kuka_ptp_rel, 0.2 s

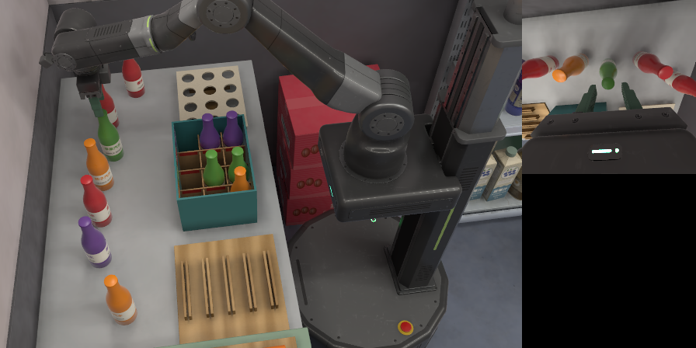R joints 11 58 47 0 75 -11, 712 -190 188, 0 0 -100, 0 -100 0, 46. Torso joints 473. Base. Camera 453 873 1238, -8 -60 -79, -99 14 0

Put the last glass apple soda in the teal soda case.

PTP_REL {A1 0.06, A2 1.17, A3 0.49, A4 0.54, A5 -1.50, A6 -0.21}
